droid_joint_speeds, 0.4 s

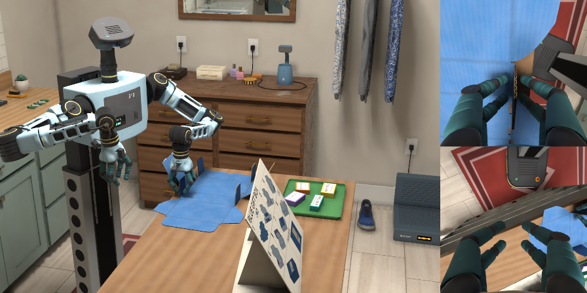R joints 46 84 -32 134 102 -97 -40, 338 -272 1050, 0 14 -99, 0 99 14, 25, tips 19 -21 131, 19 21 131, -19 21 131, -19 -21 131. L joints 52 29 -73 118 58 -102 100, 350 51 890, 0 0 -100, -94 -34 0, 18, tips 18 18 130, 19 -16 131, -19 -16 130, -19 16 130. Torso joints 720. Base. Camera 1652 -1515 1842, -54 76 -36, 82 58 -1

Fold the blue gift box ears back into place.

[-0.01, 0.00, 0.01, 0.00, 0.00, 0.00, -0.01, 0.77, 0.000, 0.000, 0.000, 0.000, 0.000, 0.000, 0.000, 0.000, 0.000, 0.000, 0.000, 0.000, 0.00, 0.00, 0.00, 0.00, 0.00, 0.00, 0.00, 0.78, 0.000, -0.006, 0.003, 0.000, 0.005, 0.003, 0.000, 0.004, 0.003, 0.000, -0.004, 0.003, 0.006, 0.000, 0.000, 0.000]
